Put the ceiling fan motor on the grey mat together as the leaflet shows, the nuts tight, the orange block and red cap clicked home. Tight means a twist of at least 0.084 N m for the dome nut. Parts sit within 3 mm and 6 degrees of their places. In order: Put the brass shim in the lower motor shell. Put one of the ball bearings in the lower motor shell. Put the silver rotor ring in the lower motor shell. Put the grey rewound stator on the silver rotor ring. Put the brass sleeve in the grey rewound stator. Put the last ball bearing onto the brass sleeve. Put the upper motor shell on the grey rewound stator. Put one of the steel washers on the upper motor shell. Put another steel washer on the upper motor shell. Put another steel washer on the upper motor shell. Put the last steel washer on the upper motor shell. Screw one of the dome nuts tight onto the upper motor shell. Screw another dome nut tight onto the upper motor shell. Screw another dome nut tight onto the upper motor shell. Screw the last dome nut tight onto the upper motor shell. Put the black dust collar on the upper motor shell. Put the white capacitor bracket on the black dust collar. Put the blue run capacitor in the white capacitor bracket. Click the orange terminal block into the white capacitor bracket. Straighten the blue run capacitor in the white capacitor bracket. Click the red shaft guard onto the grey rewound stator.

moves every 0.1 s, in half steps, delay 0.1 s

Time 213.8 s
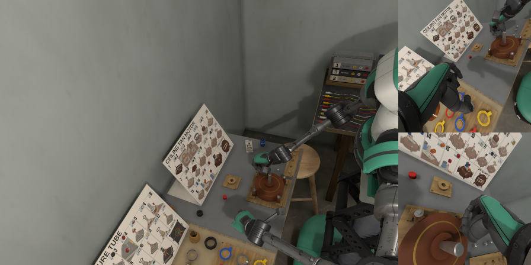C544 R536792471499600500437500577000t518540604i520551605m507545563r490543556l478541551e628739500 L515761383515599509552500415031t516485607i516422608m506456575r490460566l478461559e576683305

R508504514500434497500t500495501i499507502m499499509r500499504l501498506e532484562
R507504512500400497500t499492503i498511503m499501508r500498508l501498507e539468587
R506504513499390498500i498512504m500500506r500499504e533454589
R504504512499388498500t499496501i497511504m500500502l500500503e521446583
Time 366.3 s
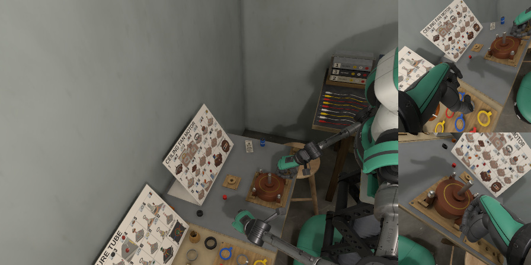C544 R562792460500600499413501550000t518541604i520551606m507544564r490541557l479540552e660749490 L515761383515599509552500415031t516485607i516422608m506456575r490460566l478461559e576683305

R506504513502516499500t500503499i500497498m500500502r500500502l500500501
R506504513502444499500t499496501i499506500m500500506r500499504l500499503
R506504513500404500500t499492503i498511502m499501506r500499507l500499507
R504502512497390500500i498512502m500500504
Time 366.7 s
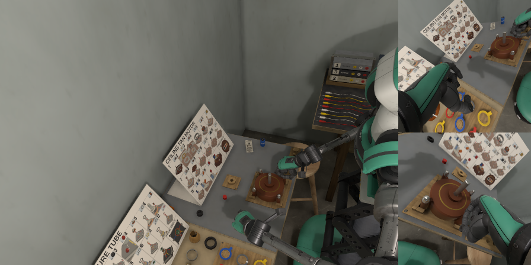C544 R562792460500600500404500530000t518537605i519553605m507544569r490540562l478539556e661747497 L515761383515599509552500415031t516485607i516422608m506456575r490460566l478461559e576682305

R500500510498386501500t500495502i498511504m500500502r500501503
R498502510498386501500i498510503m500500502r500500502
R500502503497390500500i499504501m500500502r500500502
R498498501496396501500i500499500m500500502
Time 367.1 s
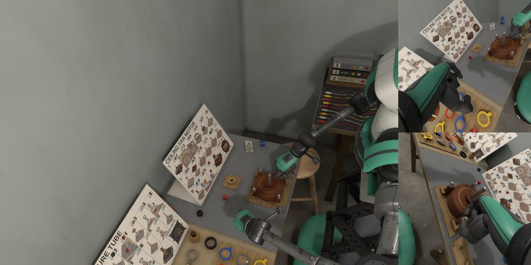C544 R563793461501600501409501459007t517533607i517565608m506544571r490540565l478539559e657737515 L516760384514599509552500415031t516485607i516422608m506456575r490460566l478461559e576682306

R497498500496398501500i501497500m500500503
R497496500497398503500m500500502
R499496498497412503500e433478503
R499496498496434501500
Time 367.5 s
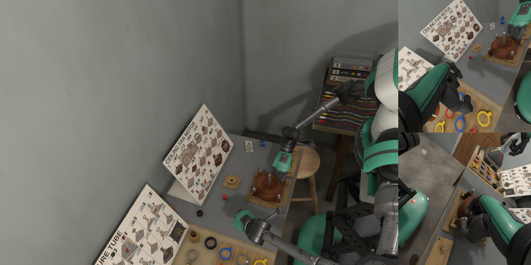C544 R563793461500600501460501408006t518532607i518563608m507544574r490540566l478539559e643727523 L515760384514599509552500415031t516485607i516422608m506456575r490460566l478461559e576682305

R499498498497460500500
hold
R500498500500496500500i500499499
hold
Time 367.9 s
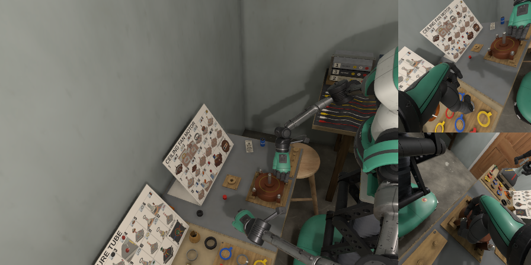C544 R563792461500600500484500401007t518532607i518562608m507544574r490540566l478539559e636726522 L515760384515599509552500415031t516485607i516422608m506456575r490460566l478461559e576682305

Rt500499499i500498499
R499500498500502500500i500495500
R500500500500504500500t500499500
R500500500500504500500i501495500
R500500500500504500500i501495500
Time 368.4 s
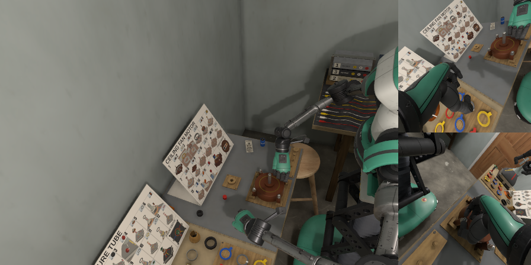C544 R562792461500600500483500401005t518531606i518558608m507544574r490540566l478539559e636726522 L515761384515599509552500415031t516485607i516422608m506456575r490460566l478461559e576682305

R500500500500510500500i500498500
R501500502500516500500t501507497i501495497m500500499r500501499
R501500502500522500500t502517492i503487491m500500497r500500497l501501498
R500498503500528500500t503524486i505480484
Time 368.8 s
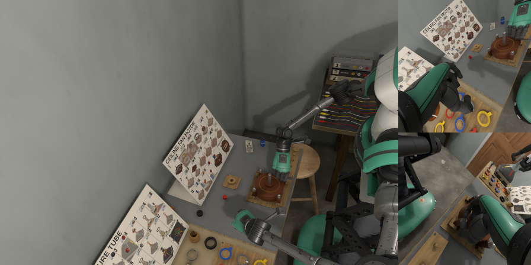C544 R562792461500600500476500403004t518531607i519556608m507544574r490540566l478539559e637726523 L515761384515599509552500415031t516485607i516422608m506456575r490460566l478461559e576682305

R498498501500532500500t502523485i505479483m500500497r500500497l501500497
R498500501500532500500t503525484i506477482m500500497r500500497l500500498
R498500501500532500500m500500497r500500497l500500498
R498500501500532500500m500500497r500500497l500500498
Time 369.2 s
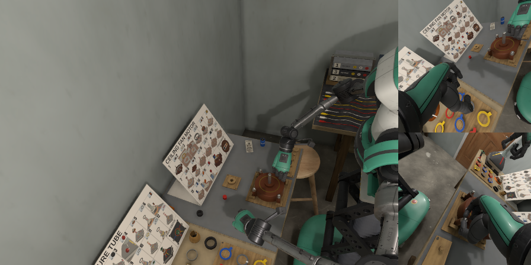C544 R562792461500600500455500411002t517533607i519556608m507544570r491540562l479540556e642726524 L516760384514599509552500415031t516485607i516422608m506456575r490460566l478461559e576682305

R500500503500532500500t505524483m500500497r500500497l500501498
R500500503500532500500
R498500504500534500500m500500497r500501498l500501498
R498500504500534500500
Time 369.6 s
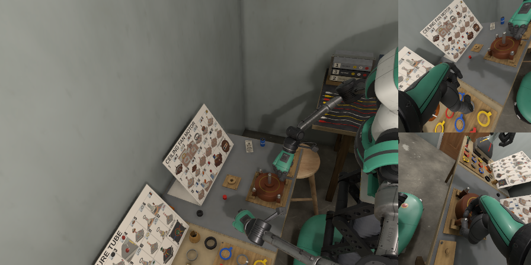C544 R563792461500600499435500424002t514534607i519556609m507544566r491540559l479541554e646727524 L516760384514599509552500415031t516485607i516422608m506456575r490460566l478461559e576683305

R498500504500528500500
R498500504502518499500m500501498r499501499l500501498
R497500505502512499500
R497500505500512500500
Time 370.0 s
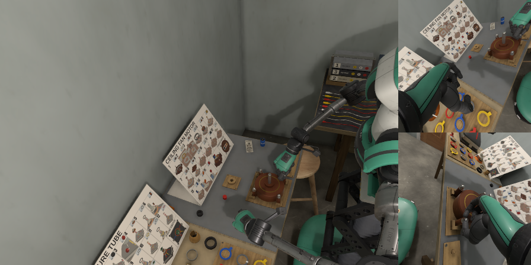C544 R563792461500600499422500438001t512534607i519556609m507544564r490541557l478541552e650729523 L516760384514599509552500415031t516485607i516422608m506456575r490460566l478461559e576683305

R497500505500512500500t510524482r500501499
R497500505500512500500
R497500505500512500500
R498500507500510500500
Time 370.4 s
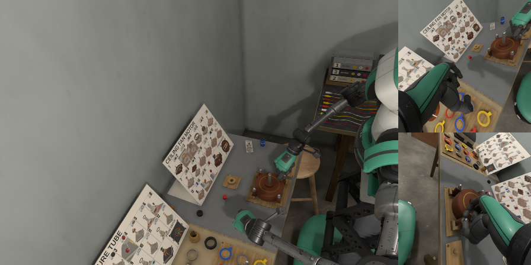C544 R563792461500600499417500444002t512534607i519556609m507545563r490542556l478542551e651730522 L516760384514599509552500415031t516485607i516422608m506456575r490460566l478461559e576682305

R498500507502510499500
R498500507502512499500
R498500507500512500500
R498500507500512500500
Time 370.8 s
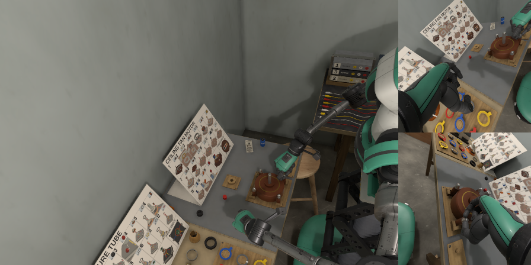C544 R563792461501600499413500451002t512534607i519556609m507545563r490542556l478542551e653732521 L515761383514599509552500415031t516485607i516422608m506456575r490460566l478461559e576682305

R498500507503518500500e506504495
R498500507503526500500
R499500508502532499500t511524482i505478482r500501499
R499500508500534500500
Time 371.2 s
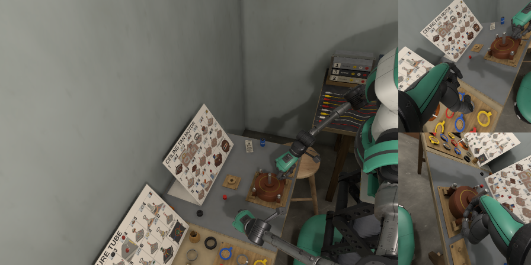C544 R563792460500600500407500463001t513534608i519556609m507545563r490542556l478542551e654733519 L515760384514599509552500415031t516485607i516422608m506456575r490460566l478461559e576682305

R500500513502534499500t502517489i505478483
R502500512502532499500i504480486
R502502512502530499500t501518488
R503504510502518499500t502519486i505480484
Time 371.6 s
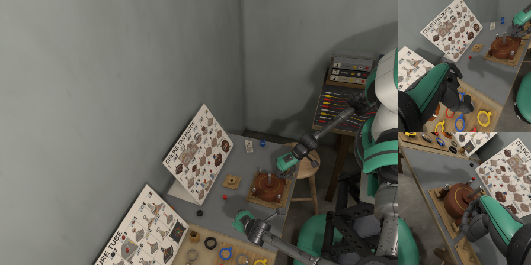C544 R562792460500600499401500487000t520542604i520551607m507545562r490543556l478542551e657738513 L515761383515599509552500415031t516485607i516422608m506456575r490460566l478461559e576682305

R503504510t502520486
hold
R500500503500500500500
Rt502519486i505481484
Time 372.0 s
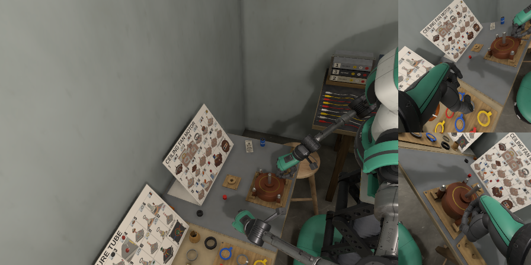C544 R562792460500600499400500495000t520542604i519550607m507545562r490543556l478542551e658739511 L515761383515599509552500415031t516485607i516422608m506456575r490460566l478461559e576682305

Rt502518485i505482484
hold
Rt502517485i505483484
R503498503t501515487i504486486m500500501r500500501l500500501
R501490502t500504495i502497494m500498503r500498503
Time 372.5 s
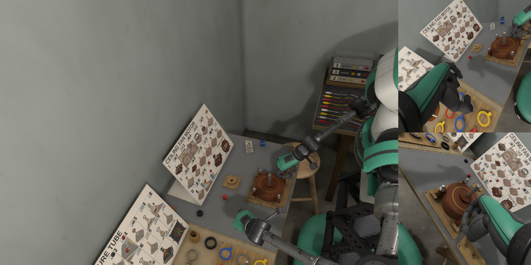C544 R562792460499600499400499495000t520541604i519550607m507545562r490543556l478542551e658740511 L515761384515599509552500415031t516485607i516422608m506456575r490460566l478461559e576682306

R502488499500496500500t498490502i499512501m500497507r500498505l501498504
R500488497500492500500t498483503i498519503m500498508r500498508l501498506
R500490500500486500500t498484504m500500507l500499504
R500492500499476498500t499492501i498508501m499501505r500500504l500500502
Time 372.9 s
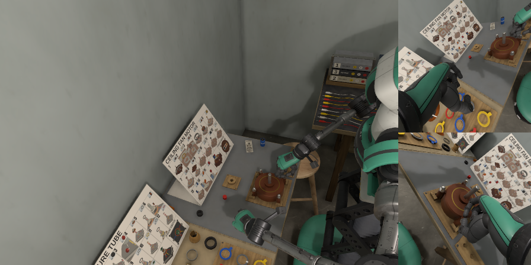C544 R562789460499600499400499491009t518530605i519565608m507542570r490540563l479540556e657738513 L515760384514599509552500415031t516485607i516422608m506456575r490460566l478461559e576682306

R500494503499468498500t500499500i499500500r500500502l500500502
R498494504500466500500t500501500
R499496506500466500500t500502500i500498500
R499498506500464500500l500500501
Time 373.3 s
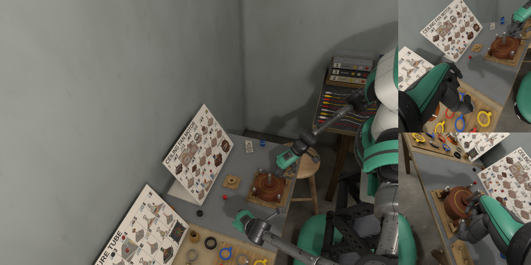C544 R562788461500600499404500472014t518526606i518568608m506543574r490540566l478540558e655735517 L515760384515599509552500415031t516485607i516422608m506456575r490460566l478461559e576682305

R498500504500464500500i500499500
R498500507500466500500t500501500i500499500l500499501
R499500506500466500500
R498500507500466500500i500499500
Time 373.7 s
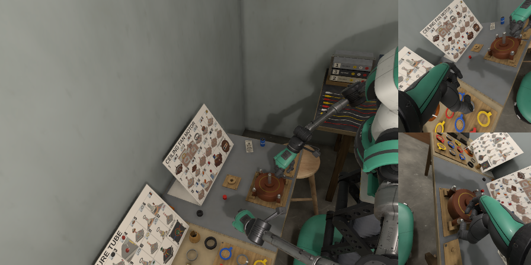C544 R562788462500600500415500448012t518528606i518566608m506543574r490540566l478540559e652730523 L515760384514599509552500415031t516485607i516422608m506456575r490460566l478461559e576682305

R498498507497466500500t500501501
R498498507497466500500i500499500l501500500
R499500506500470500500t500501500
R500500503500476500500
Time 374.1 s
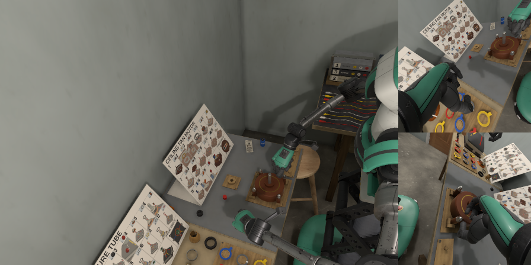C544 R561788463500600499431500428011t517529607i518566608m506543574r490540566l478539559e647726526 L515760384514599509552500415031t516485607i516422608m506456575r490460566l478461559e576682305

R500500503500482500500
hold
R500500500500496500500
hold
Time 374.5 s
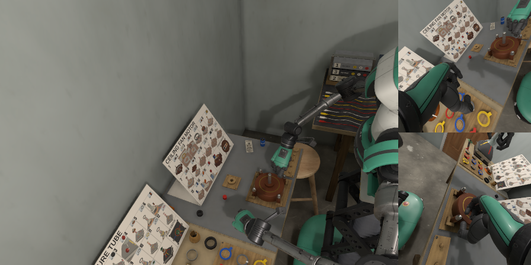C544 R561788464500600500441500419010t517529606i518565608m506543574r490540566l479539559e645725526 L515761384515599509552500415031t516485607i516422608m506456575r490460566l478461559e576682305

hold
hold
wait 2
R502500499500492500500i500499499
R502502496500482500500t500504499i500495498m500500499r500500499l500500499
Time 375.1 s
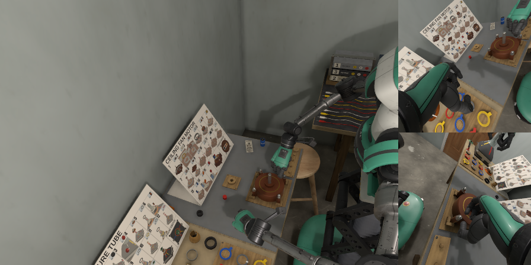C544 R561788464500600500442500418010t517529606i518565608m506543574r490540566l479539559e645725526 L515760384515599509552500415031t516485607i516422608m506456575r490460566l478461559e576682305

R501504494500472500500t500501500i500498500m500501500r500500501l500500501
R502506493500466500500t500504499i500496499m500501499r500500499l500500499
R502506493500466500500t500499501i500501501m500500501r500500501l500500501
R502504493500472500500
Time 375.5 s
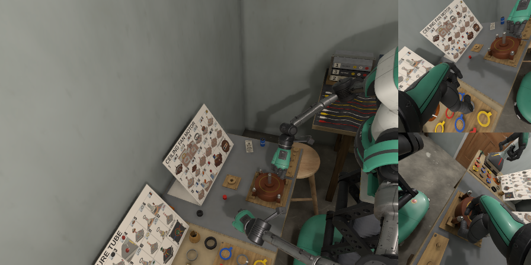C544 R562789462500600500461500408006t518532606i518562607m506544573r490540565l479539559e641725525 L515761384514599509552500415031t516485607i516422608m506456575r490460566l478461559e576682305

R502506496500480500500
R502510499500488500500
R502514499
R500516500
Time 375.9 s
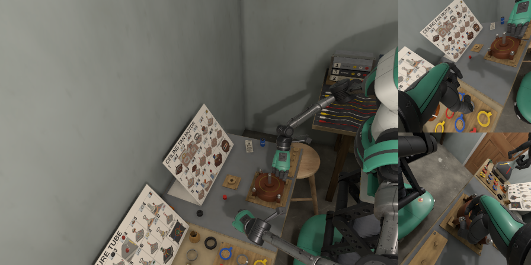C544 R562791462500600500474500404008t517530607i518563608m506543574r490540566l479539560e638725523 L515760384514599509552500415031t516485607i516422608m506456575r490460566l478461559e576682305

R500512500
hold
hold
Rt500503500i500497500
Rt500505500i500495500
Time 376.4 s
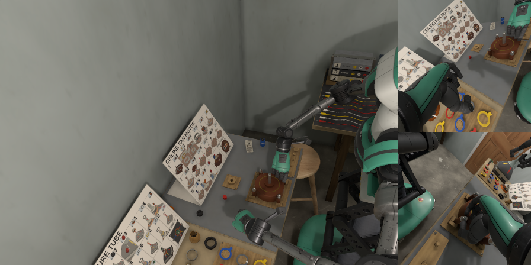C544 R562793462500600500474500404008t517530607i518563608m506543574r490540566l479539560e638726523 L515760384515599509552500415031t516485607i516422608m506456575r490460566l478461559e576682305

Ri500495500
Ri501495500
Rt500501498i501496498r500500499l500500499
Rt501509494i502489493m500500498r500500497l500500498
Rt502517489i503483488m500500497l501500497
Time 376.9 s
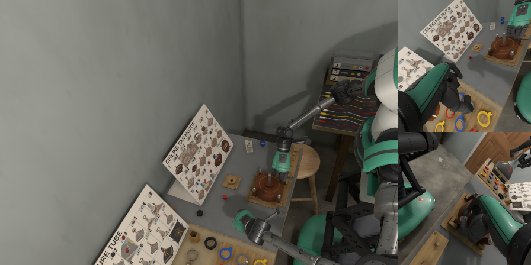C544 R562793462500600500473500404002t517534606i519559608m506543574r490540566l479539559e638726523 L515761384515599509552500415031t516485607i516422608m506456575r490460566l478461559e576682305

Rt503519488i504482487m500500497r500500497
Rt503521488i504480487m500500497r500500497l501501497
Rm500500497r500500497
Rt503521487m500500497r500500497l500500498
